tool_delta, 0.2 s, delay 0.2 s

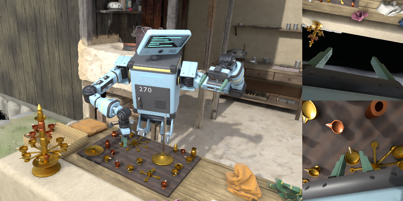R -138 823 1418, 1 100 0, -36 0 93, 37. L 334 365 1257, -53 57 -63, 77 1 -64, 110. Base. Camera 900, 2 34 94, 100 -5 0

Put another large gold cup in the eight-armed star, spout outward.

R500571512500500504463 L500500500500500500500 B500500500
